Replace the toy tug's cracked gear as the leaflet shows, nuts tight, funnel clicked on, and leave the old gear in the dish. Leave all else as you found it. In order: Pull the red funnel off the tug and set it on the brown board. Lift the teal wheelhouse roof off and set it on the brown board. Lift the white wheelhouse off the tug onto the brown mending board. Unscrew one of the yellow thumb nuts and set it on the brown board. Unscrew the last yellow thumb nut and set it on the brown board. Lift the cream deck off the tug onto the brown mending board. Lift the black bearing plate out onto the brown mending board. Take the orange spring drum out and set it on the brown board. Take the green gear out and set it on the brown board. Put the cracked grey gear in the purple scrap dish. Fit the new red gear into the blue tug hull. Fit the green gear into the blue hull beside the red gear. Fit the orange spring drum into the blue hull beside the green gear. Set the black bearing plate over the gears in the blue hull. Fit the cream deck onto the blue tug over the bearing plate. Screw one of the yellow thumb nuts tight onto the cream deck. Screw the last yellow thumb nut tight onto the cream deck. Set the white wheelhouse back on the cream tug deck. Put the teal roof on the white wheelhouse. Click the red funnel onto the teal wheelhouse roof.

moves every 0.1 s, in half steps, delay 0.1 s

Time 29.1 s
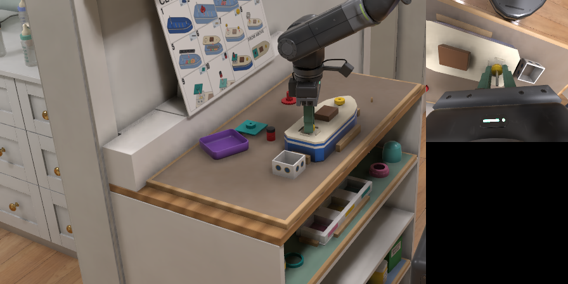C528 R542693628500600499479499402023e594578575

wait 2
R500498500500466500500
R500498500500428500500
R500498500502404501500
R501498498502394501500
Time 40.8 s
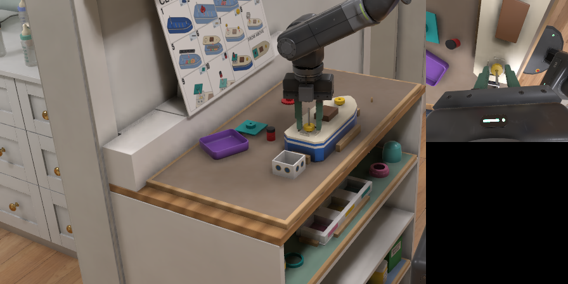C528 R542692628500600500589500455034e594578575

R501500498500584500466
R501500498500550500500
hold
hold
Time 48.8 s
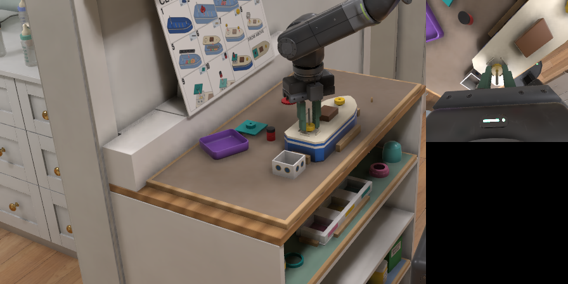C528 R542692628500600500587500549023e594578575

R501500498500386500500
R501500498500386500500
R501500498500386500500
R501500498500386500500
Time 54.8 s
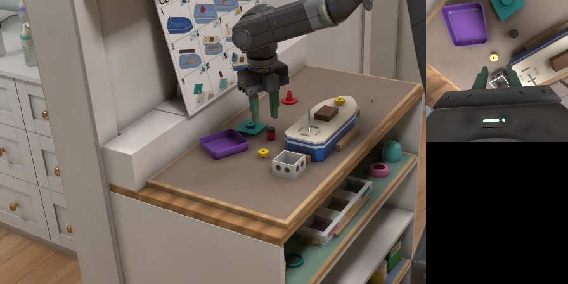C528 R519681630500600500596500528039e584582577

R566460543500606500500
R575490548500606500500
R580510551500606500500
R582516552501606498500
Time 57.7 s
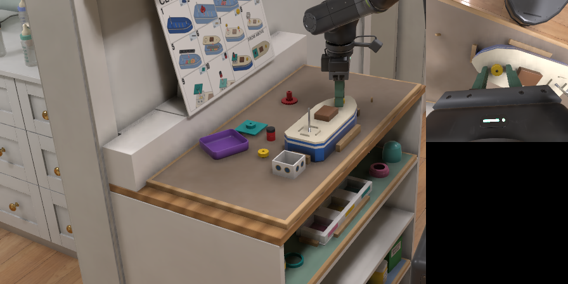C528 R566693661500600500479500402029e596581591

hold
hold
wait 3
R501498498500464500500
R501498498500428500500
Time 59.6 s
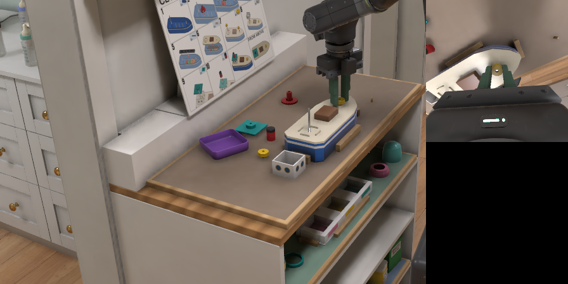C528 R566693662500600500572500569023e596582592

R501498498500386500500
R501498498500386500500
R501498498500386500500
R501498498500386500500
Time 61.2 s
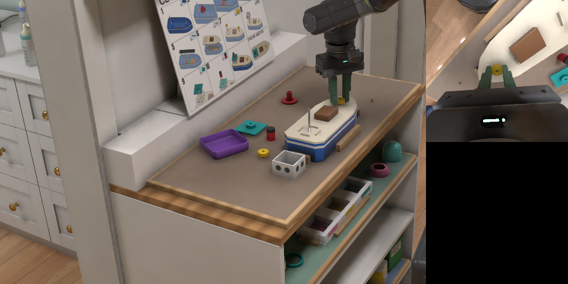C528 R566693661500600500406500467034e596581591

hold
R500500497500506500500
R500500497500534500500
R501500498500566500500
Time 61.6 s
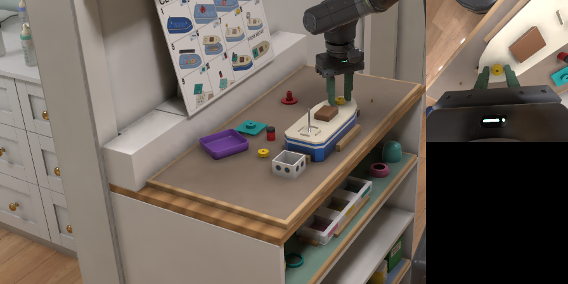C528 R566693661500600500403500477034e596581591

R501498498500590500500
R501498498500604500500
R501498498502610501500
R500498500502612501500
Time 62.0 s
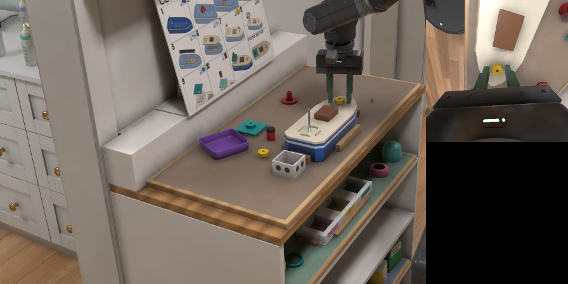C528 R566693662500600500412500547034e596581591

R500498497500612500500
R500500497500610500500
R500500497500610500500
R501498498500610500500
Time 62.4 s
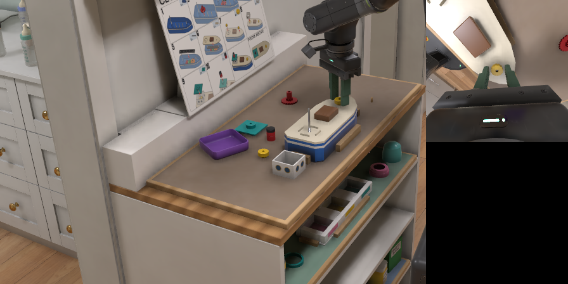C528 R566693661500600500475500597034e596581591

R501498498500610500500
R501498498500612500500
R501498498500612500500
R500500497500610500500
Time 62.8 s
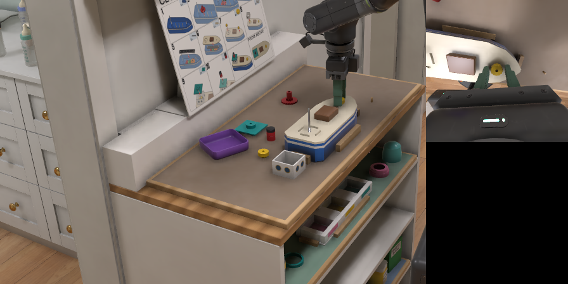C528 R566693662500600500554500584034e596581591

R500500497500610500500
R500498497500610500500
R501498498500612500500
R501498498500612500500
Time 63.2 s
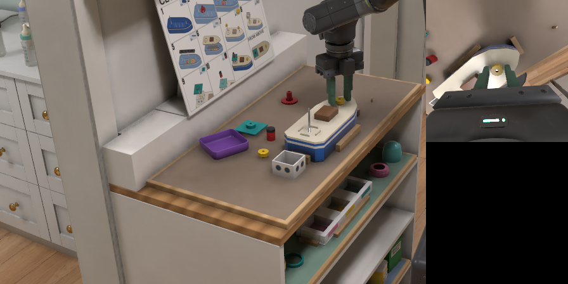C528 R566693661500600500598500519034e596582592

R501500498500610500500
R500498500502610501500
R500498500502610501500
R500498497500610500500
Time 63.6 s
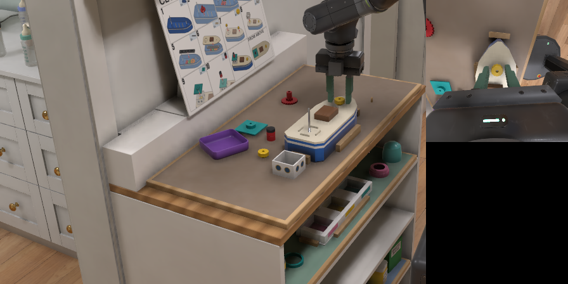C528 R566693662500600500581500441034e596582592

R500500497500600500500
R500500497500584500466
R501498498500550500500
R501498498
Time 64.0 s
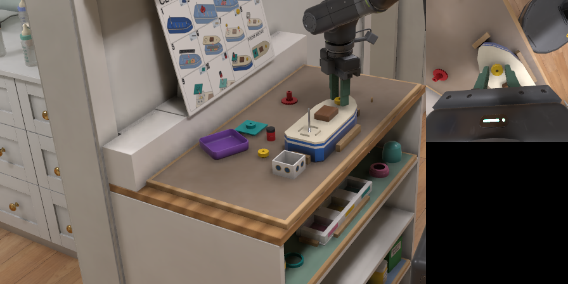C528 R566693662500600500534500406034e596582592

hold
hold
hold
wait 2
R501498498500466500500
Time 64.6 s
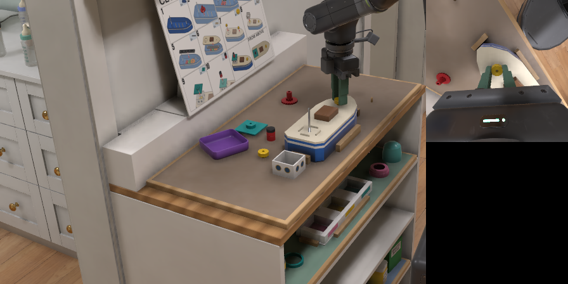C528 R566693662500600500534500406023e596582592

R501498498500430500500
R501498498500406500500
R501498498500396500500
R501498498500392500500
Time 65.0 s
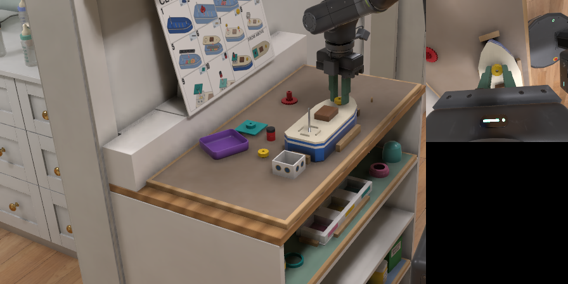C528 R566693662500600500583500444023e596582592

R501498498500390500500
R501498498500388500500
R501498498500388500500
R501498498500390500500
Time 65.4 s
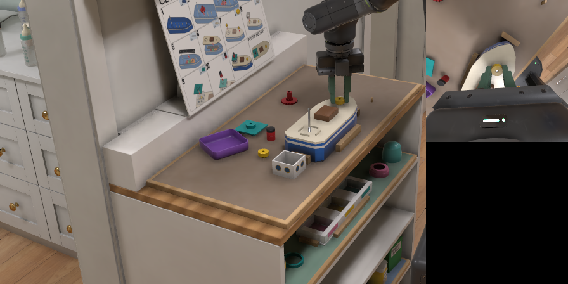C528 R566693662500600500598500522023e596582592

R501498498500390500500
R501498498500388500500
R501498498500388500500
R501498498500390500500
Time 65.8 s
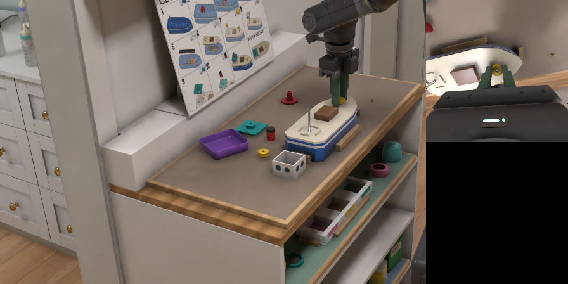C528 R566693662500600500551500586023e596582592

R501498498500390500500
R501498498500388500500
R501498498500388500500
R501498498500390500500
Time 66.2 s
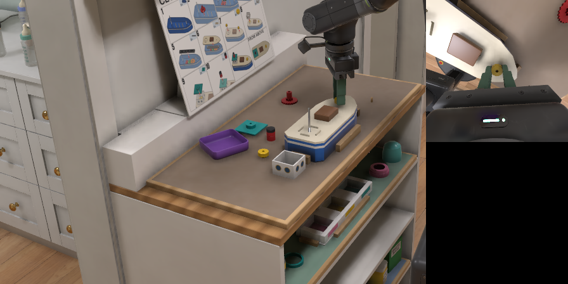C528 R566693662500600500472500596023e596582591

R501498498500390500500
R501498498500388500500
R501498498500388500500
R501498498500390500500
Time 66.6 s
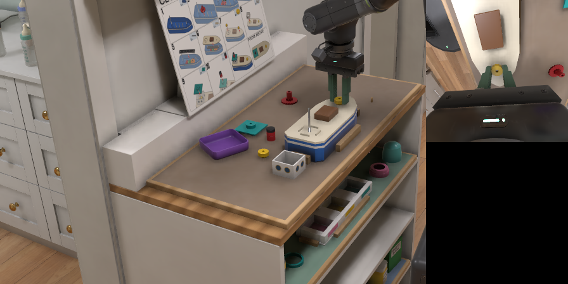C528 R566693661500600500411500545023e596581591

R501498498500392500500
R501498498500400500500
R501498498500416500511
R501498498500450500500
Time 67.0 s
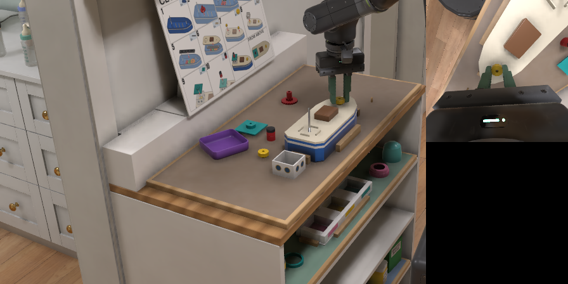C528 R566693661500600500403500474023e596581591

R501498498500482500500
hold
hold
hold
R501500498500506500500
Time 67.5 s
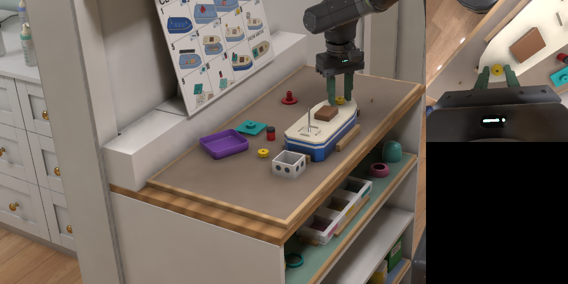C528 R566693662500600500406500467034e596581591

R501500498500534500500
R501498498500566500500
R500498497500592500500
R500498497500604500500
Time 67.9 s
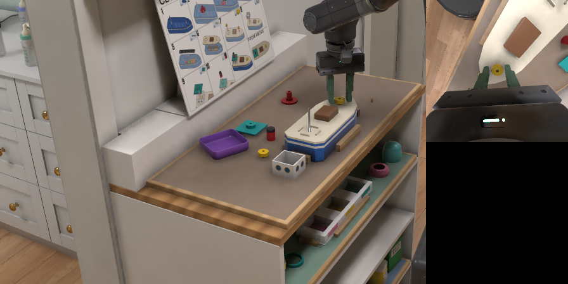C528 R566693662500600500400500509034e596581591

R501498498500610500500
R501498498500610500500
R501500498501610498500
R500500497501612498500
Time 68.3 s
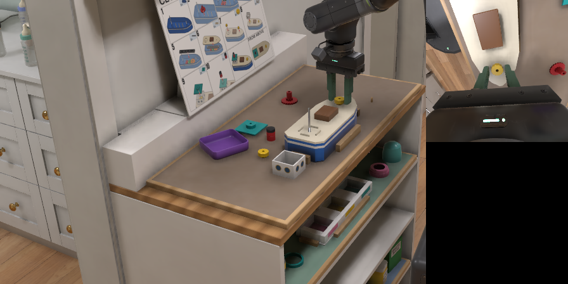C528 R566693662500600500438500578034e596581591

R500498497500612500500
R501498498500610500500
R500498500500610500500
R498500499500610500500
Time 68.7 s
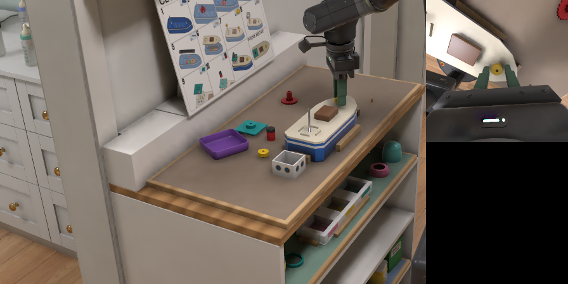C528 R566693662500600500515500599034e596582592

R500500497500612500500
R501498498500612500500
R501498498500610500500
R501498498500610500500
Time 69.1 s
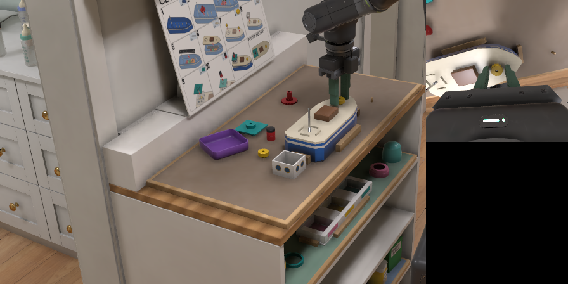C528 R566693662500600500583500556034e596582592

R500500497500610500500
R500498497500612500500
R500498497500612500500
R501498498502610501500
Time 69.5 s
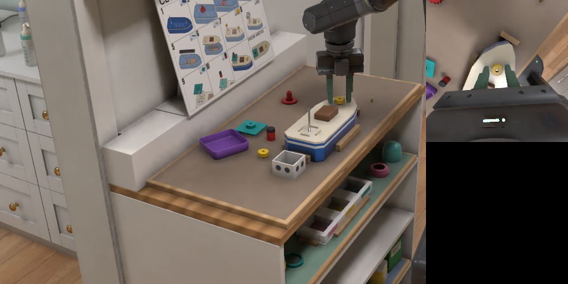C528 R566693662500600499597500478034e596582592

R501500498500610500500
R501498498500608500500
R501498498500600500500
R500498497500584500466
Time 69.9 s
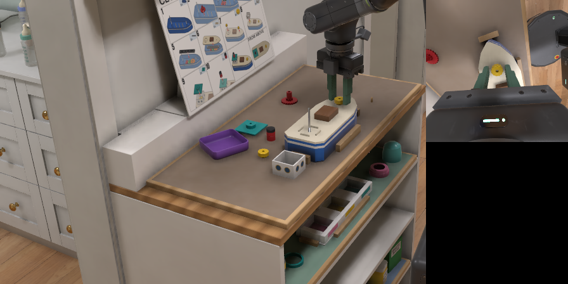C528 R566693662500600500553500415034e596581592

R500500497500550500500
hold
R501498498
hold
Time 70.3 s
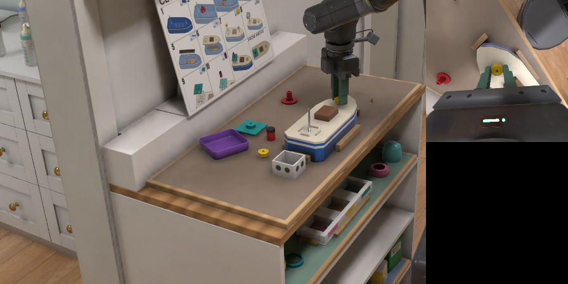C528 R566693662500600499534500406023e596582592

hold
R501498498500496500500
R501498498500466500500
R501498498500432500500
R501498498500408500500
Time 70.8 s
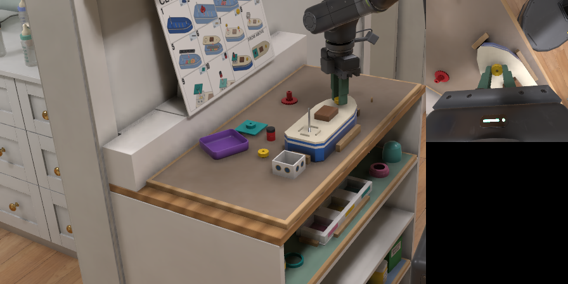C528 R566693662500600499549500413023e596582592

R501498498500396500500
R501498498500392500500
R501498498500390500500
R501498498502388501500
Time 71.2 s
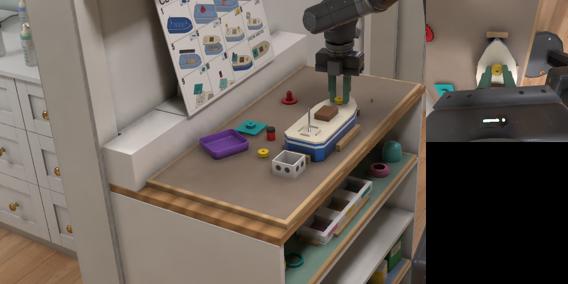C528 R566693662500600499596500471023e596582592

R501498498502388501500
R501498498500390500500
R501498498500390500500
R501498498500388500500
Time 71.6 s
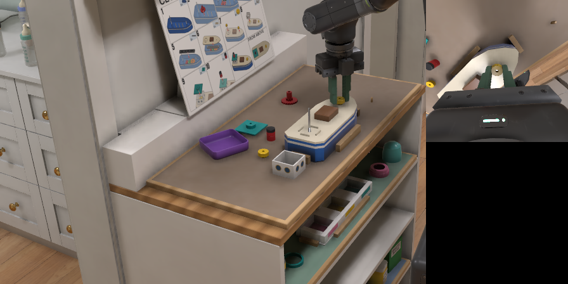C528 R566693662500600500587500550023e596582592

R501498498500388500500
R501498498500390500500
R501498498500390500500
R501498498500388500500
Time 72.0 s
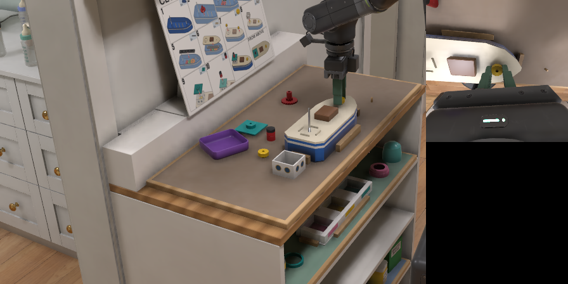C528 R566693662501600500523500597023e596582591

R501498498500388500500
R501498498500390500500
R501498498500390500500
R501498498500390500500
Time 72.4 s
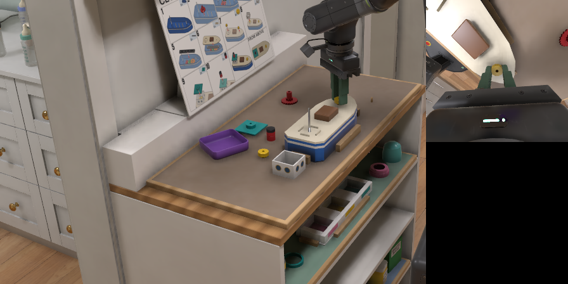C528 R566693662500600500444500583023e596581591

R501498498500388500500
R501498498500388500500
R501498498500392500500
R501498498500402500500
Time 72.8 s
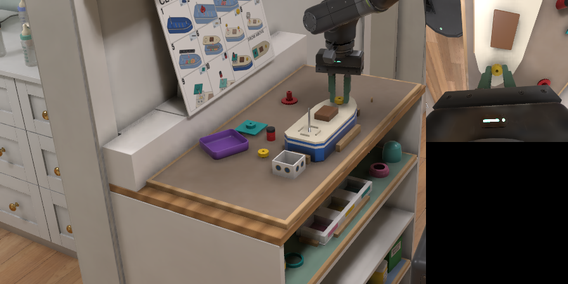C528 R566693662500600500401500516023e596581591

R501498498500416500500
R501498498500448500500
hold
hold
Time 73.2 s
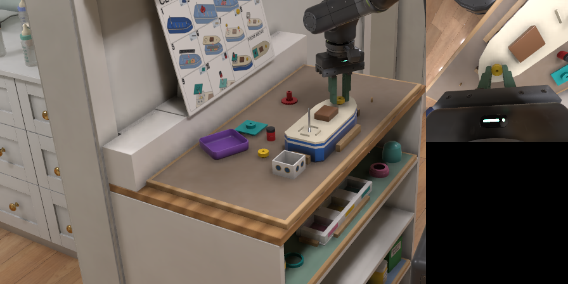C528 R566693662500600500406500467023e596581591

hold
R501498498500500500511
hold
hold
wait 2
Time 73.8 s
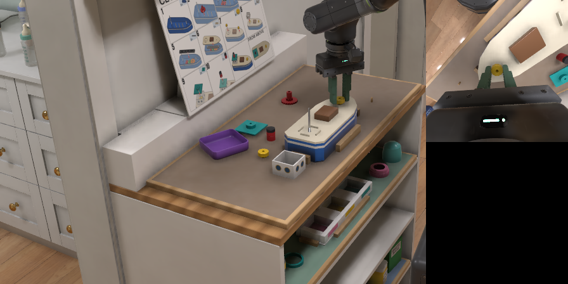C528 R566692662500600500406500466034e596581591

hold
R500498497500520500500
R500498497500556500500
R501498498500586500500
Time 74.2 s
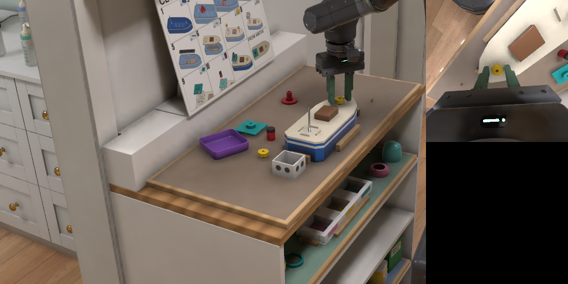C528 R566692662500600500401500484034e596581591

R501500498500606500500
R501500498500616500500
R500498497500618500500
R500498497500618500500
